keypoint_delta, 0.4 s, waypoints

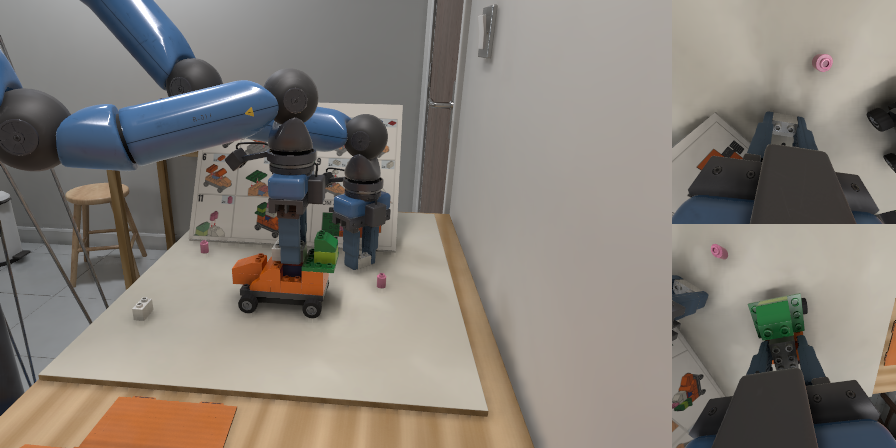R -59 296 662, 0 100 0, -12 0 -99, 38. L 50 374 797, -1 100 0, -79 0 -61, 31. Base. Camera 396, 1 36 93, 100 -1 0

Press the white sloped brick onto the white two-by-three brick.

R489474497504499503504500503 L498493500526500519477500481 B500500500
